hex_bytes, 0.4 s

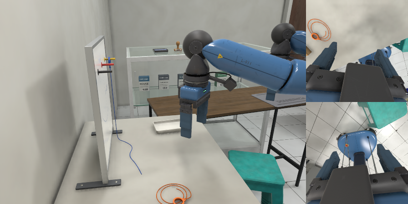R 461 295 827, 0 100 0, 56 0 83, 94. L 110 295 573, 0 100 0, 56 0 83, 94. Base. Camera 426, -1 36 93, 100 3 0

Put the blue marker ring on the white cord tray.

80080080080080080000080080080080080080000085B7E9801
